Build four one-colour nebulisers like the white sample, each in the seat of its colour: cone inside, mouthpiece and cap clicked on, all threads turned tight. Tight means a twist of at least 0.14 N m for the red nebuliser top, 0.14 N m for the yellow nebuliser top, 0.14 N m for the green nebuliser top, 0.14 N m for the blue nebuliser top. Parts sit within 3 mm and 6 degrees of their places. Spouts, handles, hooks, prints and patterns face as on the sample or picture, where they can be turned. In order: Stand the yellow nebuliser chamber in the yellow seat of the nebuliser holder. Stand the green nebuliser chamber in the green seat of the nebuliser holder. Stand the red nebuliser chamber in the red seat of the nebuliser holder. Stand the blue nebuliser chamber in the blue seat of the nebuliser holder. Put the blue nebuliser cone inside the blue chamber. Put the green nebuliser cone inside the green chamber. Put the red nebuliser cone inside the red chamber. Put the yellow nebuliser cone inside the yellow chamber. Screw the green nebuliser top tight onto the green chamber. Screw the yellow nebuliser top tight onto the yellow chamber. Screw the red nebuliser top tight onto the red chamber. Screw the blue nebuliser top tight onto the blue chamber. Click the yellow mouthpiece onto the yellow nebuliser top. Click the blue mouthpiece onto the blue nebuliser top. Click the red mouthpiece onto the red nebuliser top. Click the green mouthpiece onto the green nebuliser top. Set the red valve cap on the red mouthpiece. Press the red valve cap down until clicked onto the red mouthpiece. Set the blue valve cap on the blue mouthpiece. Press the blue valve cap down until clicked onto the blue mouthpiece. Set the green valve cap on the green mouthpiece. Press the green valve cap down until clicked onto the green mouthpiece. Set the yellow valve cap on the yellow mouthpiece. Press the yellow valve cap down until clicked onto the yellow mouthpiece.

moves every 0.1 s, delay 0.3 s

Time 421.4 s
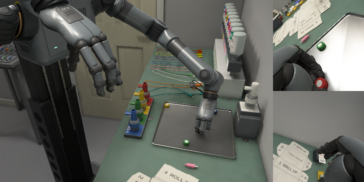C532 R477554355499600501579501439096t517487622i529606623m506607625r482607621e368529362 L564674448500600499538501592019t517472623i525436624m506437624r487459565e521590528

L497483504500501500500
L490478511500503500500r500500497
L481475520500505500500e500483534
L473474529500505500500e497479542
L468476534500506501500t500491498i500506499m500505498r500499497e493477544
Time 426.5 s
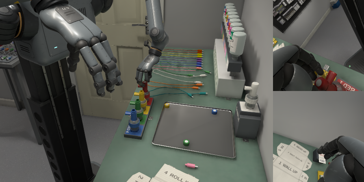C532 R477554355499600501579501439096t517487622i529606623m506607625r482607621e368529362 L506646505501600497567502574031t517477624i526429624m506429625r487459565e507524567

L500493500
L501496499501500500500
L502497497503501500500
L501498497
hold
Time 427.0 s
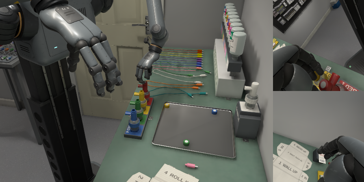C532 R477554355499600501579501439096t517487622i529606623m506607625r482607621e368529362 L506642505501600497567502574031t517477624i526429624m506429625r487460566e507519564

hold
hold
Lt500495500i500504500m500505500
hold
Li500504500m500505500
Lt500496500i500504500m500505500
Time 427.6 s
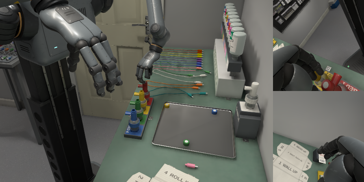C532 R477554355499600501579501439096t517487622i529606624m506607625r482607621e368529362 L507642505501600499568500574031t517477624i526429624m506429625r487460566e507519564

Lt500496500i500504500m500505500
Li500504500m500505500
Lt499496500i500504500m500505500
Lt499496500i500504500m500505500
Lt500496500i500504500m500505500
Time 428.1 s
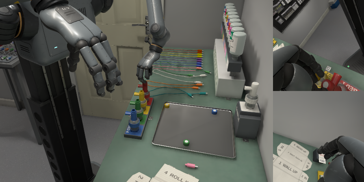C532 R477554355499600501579501439096t517487622i529606623m506607625r482607621e368529362 L507642505501600499568500574018t517471624i525435624m506437625r487460566e507519564

Lt500496500i500504500m500505500
Lt500495500i500504500m500505500
Li500504500m500505500
Lt500495500i500505500
Lt500495500i500505500
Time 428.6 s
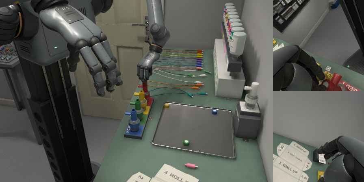C532 R477554355499600501579501439096t517487622i529606623m506607625r482607621e368529362 L507642505501600499568500574005t517465624i525442624m506445625r487460566e507519564

L500502500t500498499i500501499m500501499
L500505501t501493498i500503499m500503498r500500499
L500506501t502487496i500506498m500506497r500500497
L500506501t502487495m500506497
L500507501t501492497i500505498m500503498r500500497
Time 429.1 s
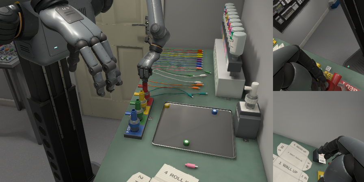C532 R477554355499600501579501439096t517487622i529606623m506607625r482607621e368529362 L507642505501600499568500574000t517460624i524447625m506449625r487460566e507519564

L500509500t502487495i499507497m500505497r500500497
L500511501t502486495m500506497
L501512502r500500497
L501513502499499501500r500500497
L501514502
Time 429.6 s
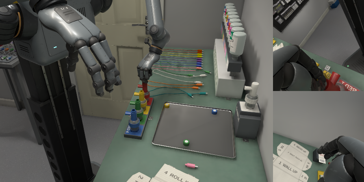C532 R476554355500600501579501439096t517487622i529606623m506607625r482607621e368529362 L506644504501600500568499574000t517458623i524448624m506451623r487460562e507522566

Lr500499498
hold
hold
L500507502t502488496i500505498m500503498
L500501501t501500499i500496500m500493500r500500503
L500497499t500515501i501485501m500482501r500501505
